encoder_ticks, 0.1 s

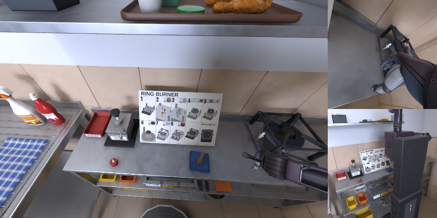R joints 76 84 -120 121 20 -62 107, 357 -392 100, -4 -4 -100, 79 -62 -1, 51, tips 13 7 104, 20 71 105, 6 71 105, -8 34 56, -18 33 50. Torso joints 808. Base. Camera 129 1 678, 67 4 -74, 5 -100 0
2914,3002,683,3430,2272,1337,3264,51,13,7,104,20,71,105,6,71,105,-8,34,56,-18,33,50,808,0,0,2048

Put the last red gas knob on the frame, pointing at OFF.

2886,2977,656,3407,2204,1381,3312,52,13,7,104,20,71,105,6,71,105,-8,34,55,-18,32,50,809,0,0,2048
